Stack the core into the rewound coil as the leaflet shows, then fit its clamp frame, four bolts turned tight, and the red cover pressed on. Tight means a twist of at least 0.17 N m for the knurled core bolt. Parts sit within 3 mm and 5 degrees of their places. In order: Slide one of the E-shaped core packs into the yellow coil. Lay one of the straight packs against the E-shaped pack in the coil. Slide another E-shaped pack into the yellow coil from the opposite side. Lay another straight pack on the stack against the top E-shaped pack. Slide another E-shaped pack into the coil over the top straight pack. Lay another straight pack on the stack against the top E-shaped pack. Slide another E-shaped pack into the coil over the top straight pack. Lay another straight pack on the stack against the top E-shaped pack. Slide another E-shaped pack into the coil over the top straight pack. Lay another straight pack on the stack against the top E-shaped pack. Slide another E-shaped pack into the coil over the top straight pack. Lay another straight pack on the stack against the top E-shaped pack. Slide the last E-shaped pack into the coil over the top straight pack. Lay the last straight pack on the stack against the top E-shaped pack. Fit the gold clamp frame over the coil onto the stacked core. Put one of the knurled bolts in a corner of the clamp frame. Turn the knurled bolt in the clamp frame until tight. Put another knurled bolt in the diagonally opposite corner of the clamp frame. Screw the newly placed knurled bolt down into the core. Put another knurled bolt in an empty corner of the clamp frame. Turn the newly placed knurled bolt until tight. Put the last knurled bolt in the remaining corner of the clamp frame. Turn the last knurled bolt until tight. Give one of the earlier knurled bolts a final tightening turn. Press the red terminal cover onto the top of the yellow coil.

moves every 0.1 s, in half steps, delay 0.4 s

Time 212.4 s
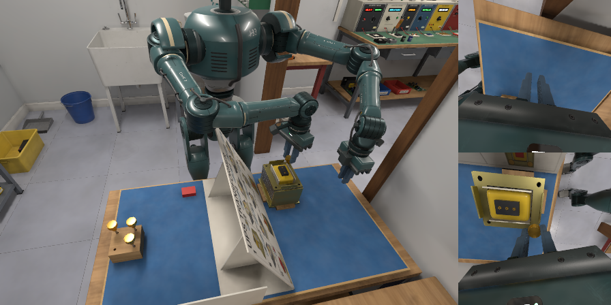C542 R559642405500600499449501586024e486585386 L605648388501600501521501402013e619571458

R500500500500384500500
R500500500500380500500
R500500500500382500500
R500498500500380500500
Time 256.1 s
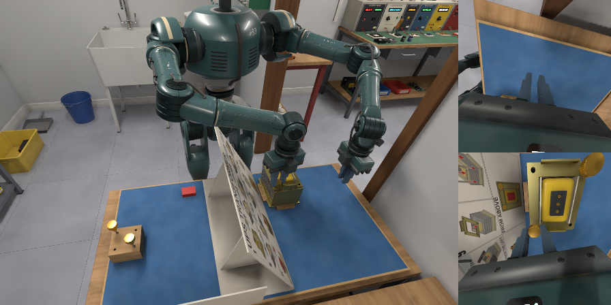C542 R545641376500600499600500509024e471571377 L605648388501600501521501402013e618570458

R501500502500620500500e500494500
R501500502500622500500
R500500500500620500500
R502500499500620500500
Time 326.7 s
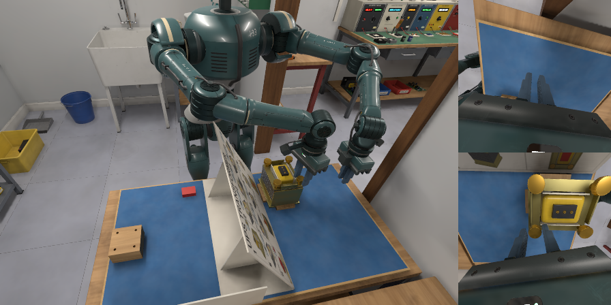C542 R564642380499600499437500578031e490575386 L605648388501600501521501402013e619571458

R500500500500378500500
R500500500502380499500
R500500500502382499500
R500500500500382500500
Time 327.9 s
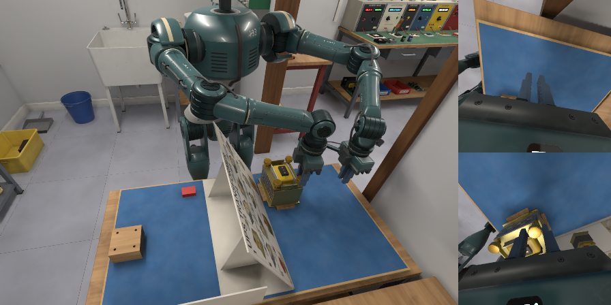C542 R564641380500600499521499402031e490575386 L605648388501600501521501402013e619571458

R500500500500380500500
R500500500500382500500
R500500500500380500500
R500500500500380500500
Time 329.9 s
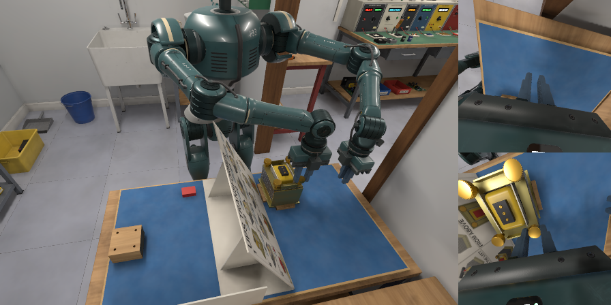C542 R564641380500600499600500492024e490575386 L605648388501600501521501402013e619571458

R500500500500622500500
R500500500500620500500
R500500500500618500500
R500500500500618500500
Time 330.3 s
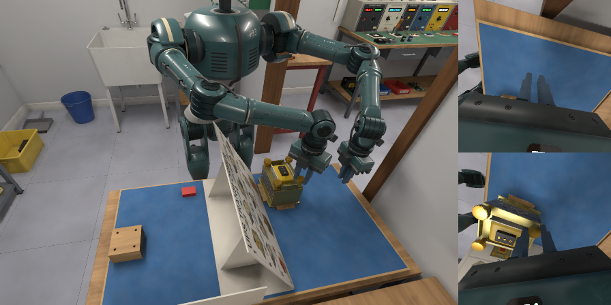C542 R564642380499600499547499412024e490575386 L605648388501600501521501402013e619571458

R500500500500620500500
R500500500500620500500
R500500500500620500500
R500500500500620500500
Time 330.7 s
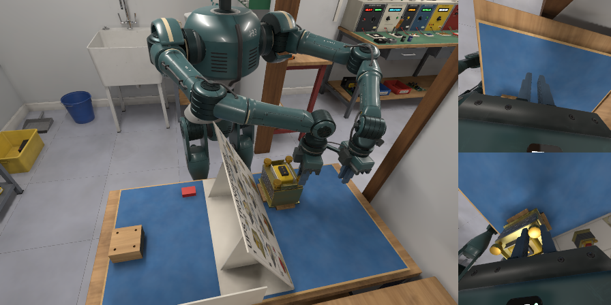C542 R564642380499600499472499404024e490575386 L605648388501600501521501402013e619571458

R500500500500620500500
R500500500500620500500
R500500500500622500500e497492499
R500500500498622501500
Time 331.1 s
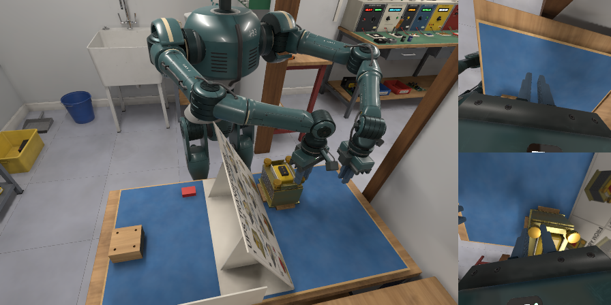C542 R564642380500600499404500472024e490576386 L605648388501600501521501402013e619571458

R500500500500620500500
R500500500500620500500
R500498500500612500500
R500498500500570500500
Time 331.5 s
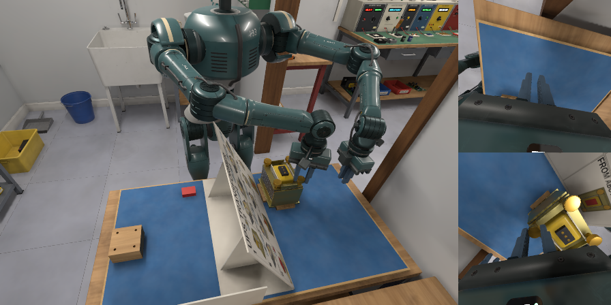C542 R564642380500600499412500548024e490575386 L605648388500600501521501402013e619570458

R500498500500526500500
hold
hold
hold
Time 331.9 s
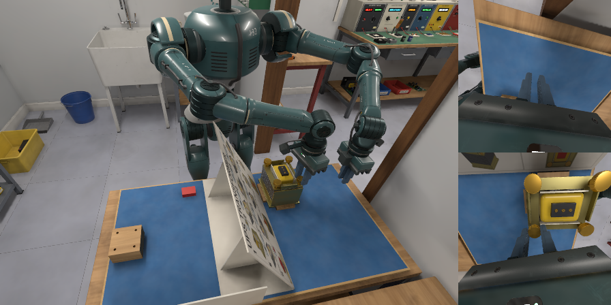C542 R564642380500600499476501597024e490575386 L605648388501600501521501402013e619570458

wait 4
R500496500500498500510
R500496500500488500507
R500498500500448500500
R500502500500406500500
R500502500500386500500
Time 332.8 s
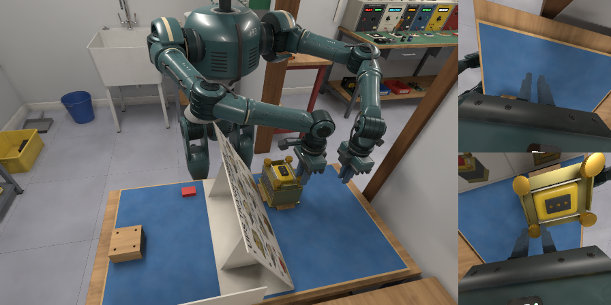C542 R564642380500600499480501598024e490575386 L605648388501600501521501402013e619570458

R501500502500380500500
R501500502500378500500
R500500500500380500500
R500500500500380500500
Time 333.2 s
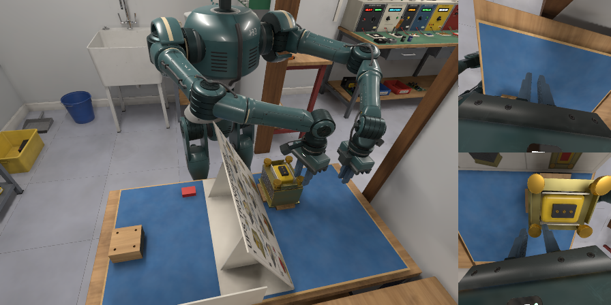C542 R564641380500600499438501578031e490575386 L605648388501600501521501402013e619570458

R500500500500380500500
R500500500500380500500
R500500500500380500500
R500500500499380498500
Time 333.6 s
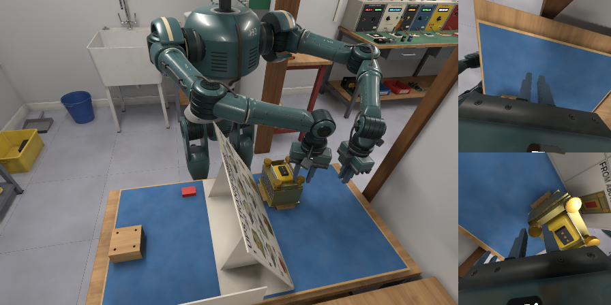C542 R564641381500600499400500500031e490575386 L605648388501600501521501402013e619570458

R500500500499378498500
R499500498500380500500
R500500500500382500500
R500500500500380500500
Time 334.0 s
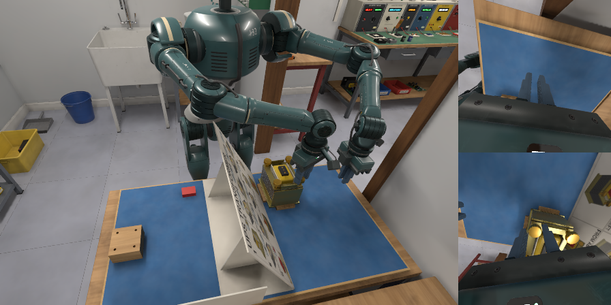C542 R564641381500600499437499422031e490574386 L605648388501600501521501402013e619570458

R500500500500380500500
R500500500500380500500
R500500500500382500500
R500500500500380500500
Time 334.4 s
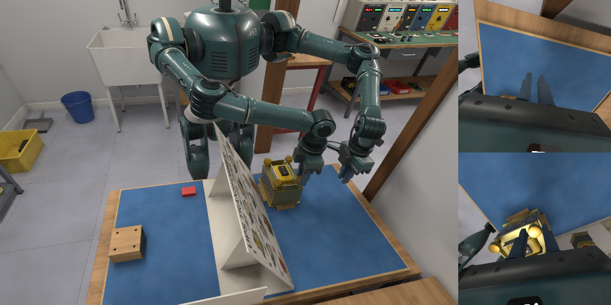C542 R564641381500600499520499402031e490574386 L605648388501600501521501402013e619570458

R500500500500378500500
R500500500500382500500
R500500500500380500500
R500500500500380500500
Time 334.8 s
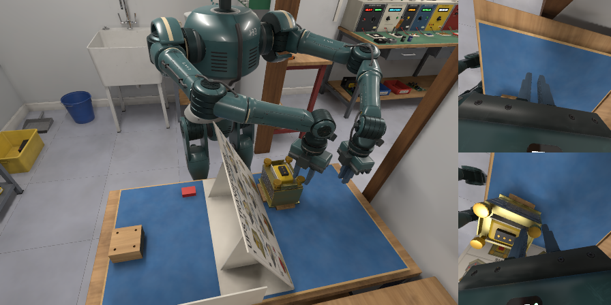C542 R564641381500600499589500455031e490574386 L605648388501600501521501402013e619570458

R500500500500380500500
R500500500500382500500
R500500500500390500481
R500500500500432500500
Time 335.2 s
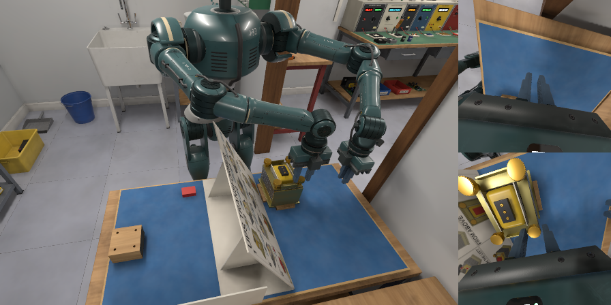C542 R564641381500600499591501541031e490574386 L605648388501600501521501402013e619570458

R500500500500484500500
R500500500500548500500
R500500500500596500500
R500500500500616500500
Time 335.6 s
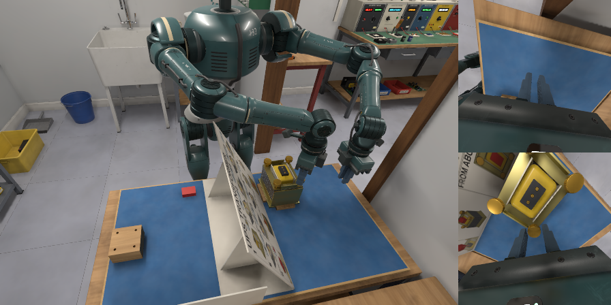C542 R564641380500600499533501595025e490574386 L605648388501600501521501402013e619570458

R500500500500618500500
R500500500500622500500
R500500500500620500500
R501500502500620500500
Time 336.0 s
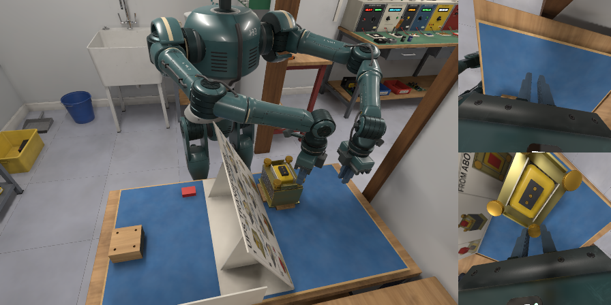C542 R564641380500600499569501572024e490574386 L605648388501600501521501402013e619570458

R501500502500622500500
R501500502500620500500
R501500502500620500500
R501500502500620500500
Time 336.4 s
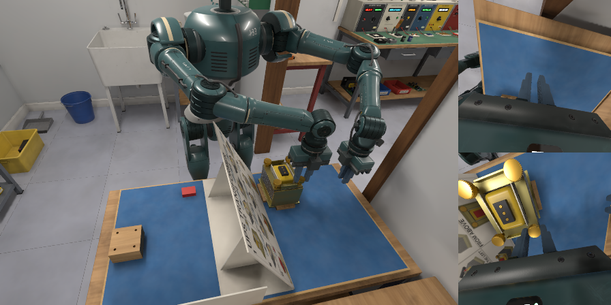C542 R564641380500600499598500481024e490574386 L605648388501600501521501402013e619570458

R501500502500620500500
R501500502500622500500
R501500502500622500500
R501500502500620500500
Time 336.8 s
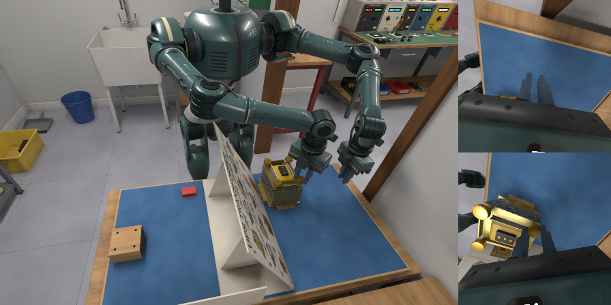C542 R564641380500600499547499412024e490574386 L605648388501600501521501402013e619570458

R501500502500620500500
R500500500500620500500
R500500500500620500500
R500500500500618500500
